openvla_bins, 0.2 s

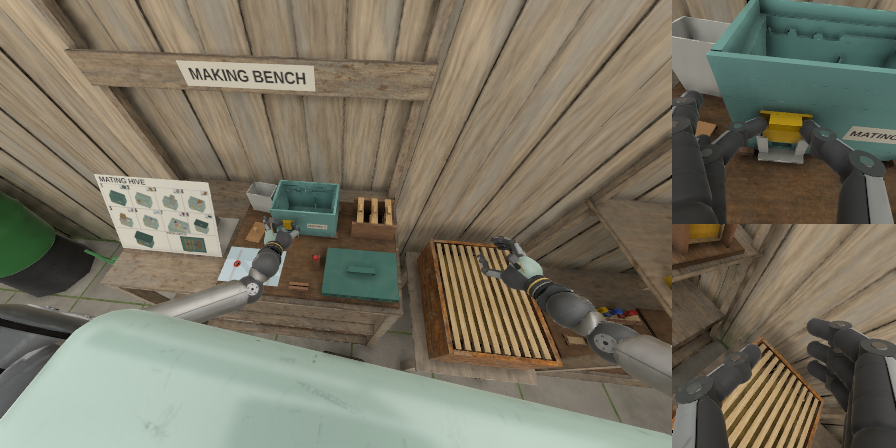R 482 86 697, -13 -44 89, 67 -70 -25, 43, tips 0 -31 145, 23 30 146, 0 30 146, -23 30 146. L -188 3 853, 7 -50 86, 100 6 -4, 30, tips 0 24 145, 23 -80 145, 0 -24 147, -23 -80 145. Base. Head 12 54. Camera 804, 0 -58 -81

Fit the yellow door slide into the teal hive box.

128 128 128 128 128 128 89 128 128 128 128 128 128 128 128 128 128 128 128 128 133 136 122 128 128 30 128 128 128 128 128 128 128 128 128 128 128 128 128 128 128 128 128
